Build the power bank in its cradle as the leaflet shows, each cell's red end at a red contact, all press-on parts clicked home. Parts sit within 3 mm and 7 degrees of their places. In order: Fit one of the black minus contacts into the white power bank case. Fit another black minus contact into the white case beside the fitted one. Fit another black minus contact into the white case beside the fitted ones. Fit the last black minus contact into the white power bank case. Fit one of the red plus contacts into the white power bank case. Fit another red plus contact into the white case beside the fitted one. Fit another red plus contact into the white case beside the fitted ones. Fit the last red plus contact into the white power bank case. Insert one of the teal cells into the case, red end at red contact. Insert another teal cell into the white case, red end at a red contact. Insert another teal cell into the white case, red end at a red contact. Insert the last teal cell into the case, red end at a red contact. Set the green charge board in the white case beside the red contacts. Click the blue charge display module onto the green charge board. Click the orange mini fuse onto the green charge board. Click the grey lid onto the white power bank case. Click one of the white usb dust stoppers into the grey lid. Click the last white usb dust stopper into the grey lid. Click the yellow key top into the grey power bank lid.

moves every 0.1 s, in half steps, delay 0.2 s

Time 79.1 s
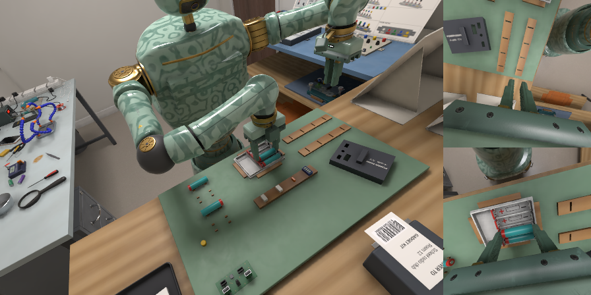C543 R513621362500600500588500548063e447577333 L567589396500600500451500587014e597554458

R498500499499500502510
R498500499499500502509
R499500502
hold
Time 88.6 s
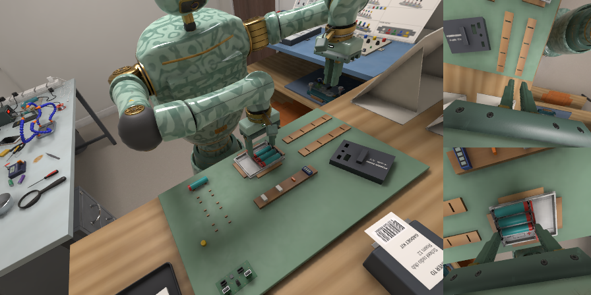C543 R510621367500600500412500452072e448557332 L567589396500600500451500587014e597554458

R428478469
R406494458
R401500455
R399500455500500500505e386502482
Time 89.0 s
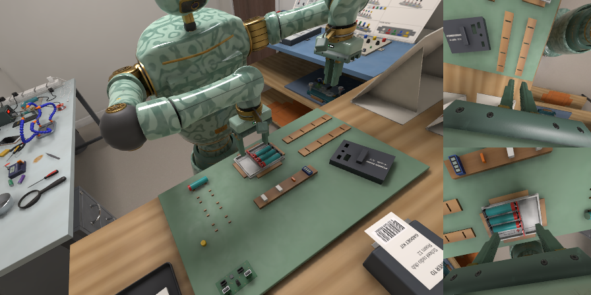C543 R502616363500600500412500452075e438553329 L567589396500600500451500587014e597554458

R398498456e386506491
R397500455e384502501
R399500455
R410502460
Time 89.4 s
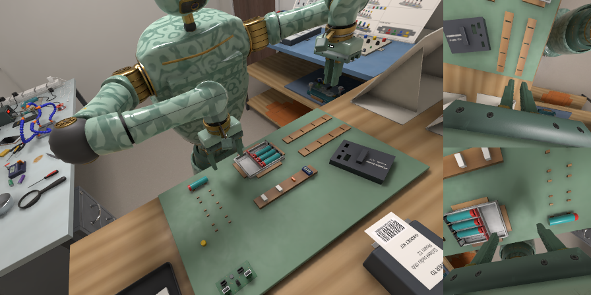C543 R480615354501600500412501452080e414553325 L567589396500600500451500587014e597554458

R425506467501502503500
R448514478
R475520488
R490518497
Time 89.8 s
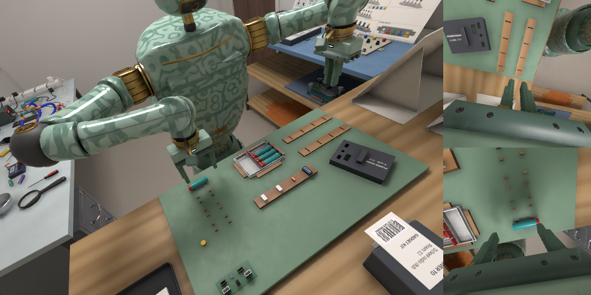C543 R461616345501600500412501452080e391553328 L567589396500600500451500587014e597554458

hold
hold
hold
R500500500
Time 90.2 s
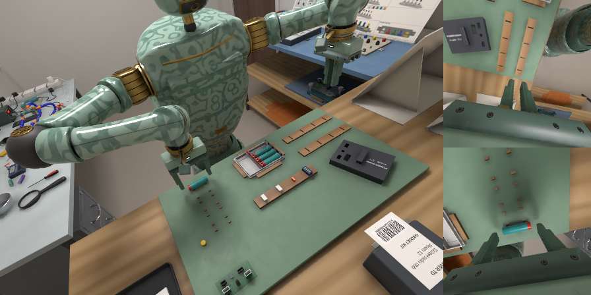C543 R458619343500600500412500452080e387555329 L567589396500600500451500587014e597554458

hold
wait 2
R501508503
R501518503500498500500
R500518500
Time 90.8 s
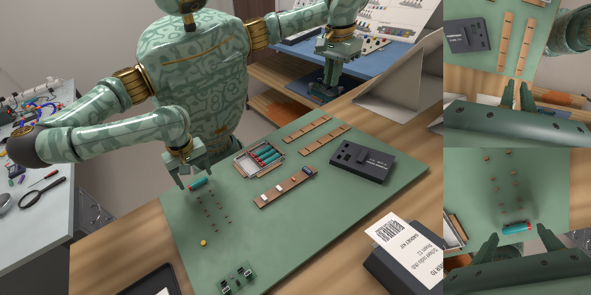C543 R458620343500600500412500452080e388555329 L567589396500600500451500587014e597554458

R500512500
hold
hold
hold
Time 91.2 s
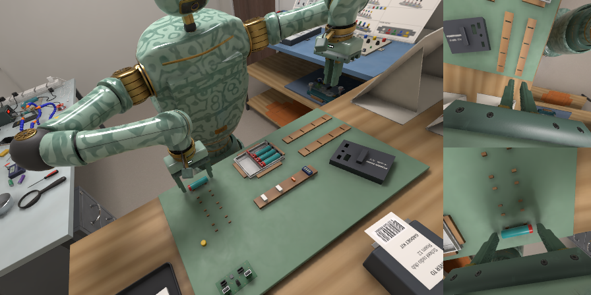C543 R458623344500600500413500452080e388557328 L567589396500600500451500587014e597554458

R500498500500500500460
R500500500500500500460
R500500500500500500460
R500500500500500500490
R500500500500500500490
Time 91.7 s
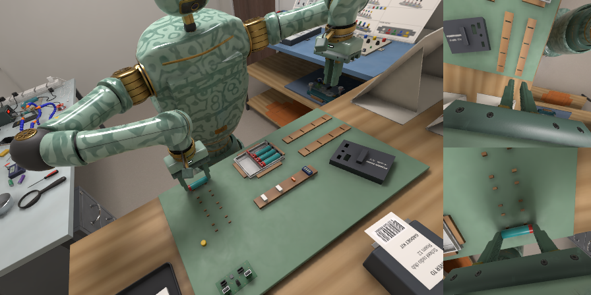C543 R458623344500600500413500452063e388557328 L567589396500600500451500587014e597554458

R500500500498500499490
hold
R500500500500500500500
hold
hold
